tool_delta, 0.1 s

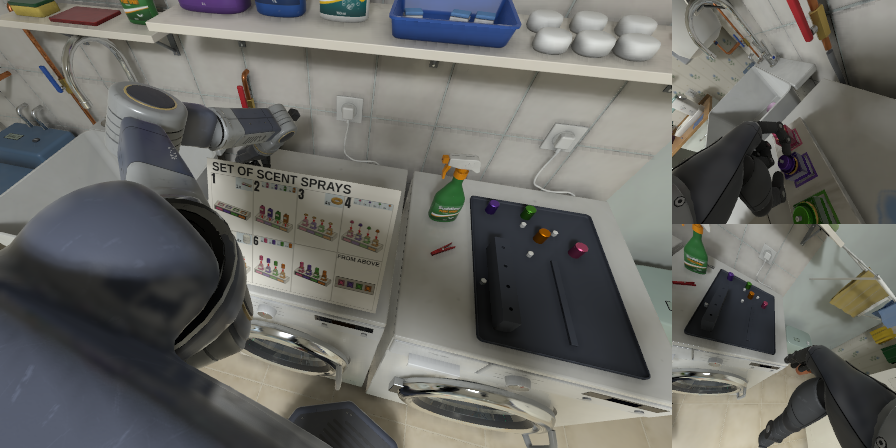R 462 421 -49, 0 100 0, 63 0 78, 96, tips 15 -12 123, 21 106 124, 4 106 125, -13 107 122, -28 104 102. L -225 592 654, 0 100 0, 89 0 -46, 5, tips 5 -33 106, 29 -61 108, 7 -45 70, -10 -41 62, -22 -41 56. Base. Head 39 52. Camera 676, 0 79 62, 100 0 0

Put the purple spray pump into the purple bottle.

R500500500t500500500 L500500500500500500505t510503500i492495500m500500500r500500500l500500500 B500500500
